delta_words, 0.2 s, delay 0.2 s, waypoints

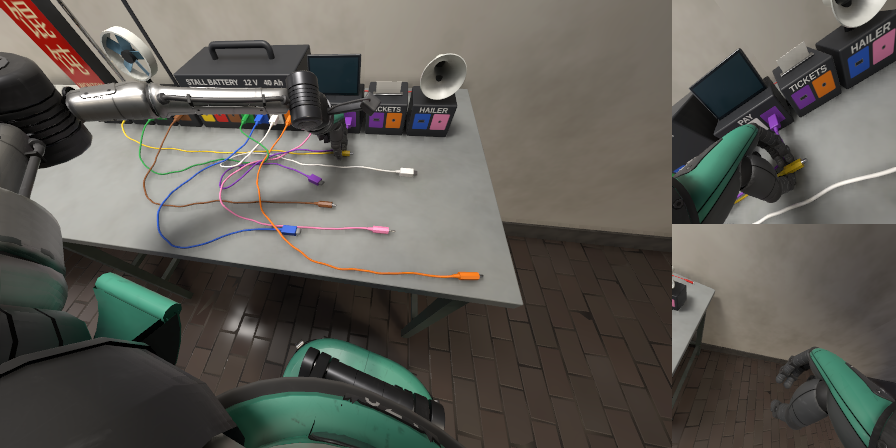R 470 28 70, -1 100 1, 59 0 81, 24, tips 15 27 124, 24 66 125, 6 66 125, -10 40 66, -21 39 59. L -18 372 461, 9 99 5, -11 6 -99, 14, tips 15 -31 124, 24 -59 125, 6 -61 125, -10 -40 66, -21 -39 60. Base. Head 21 46. Camera 387, -6 84 54, 100 8 0

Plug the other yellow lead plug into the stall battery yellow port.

R away 1 tipaway 0 open 1t500500500i500500500m500500500r500500500l500500500 L down 4 tipaway 0 close 14t501499500i499501500m500507500r500500499l500500499 B500500499 E500500
